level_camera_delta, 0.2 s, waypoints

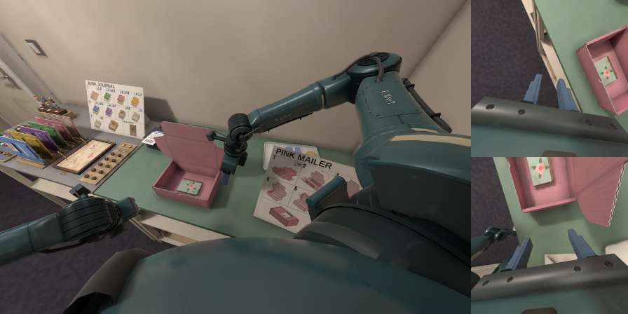R -28 452 355, -19 98 5, 24 0 97, 70. L -333 464 195, -31 87 37, 78 1 62, 30. Base. Head -33 46. Camera 632, 0 72 69, 100 0 0

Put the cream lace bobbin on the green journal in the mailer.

R529481528500498500500 L500500500 B500500500 E501500
